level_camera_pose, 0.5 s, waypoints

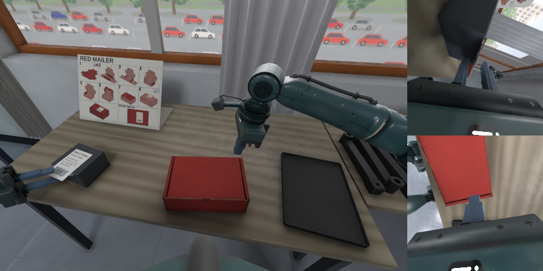R 97 365 355, -13 99 7, 2 -7 100, 0. L -466 456 334, 85 14 50, 6 -98 16, 26. Base. Head 0 41. Camera 533, 0 66 75, 100 0 0
R524591339487599507502493600000 L384614333585514550506402516026 B500500500 E500500

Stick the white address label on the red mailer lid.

L384614333585514550506402516000 E499500
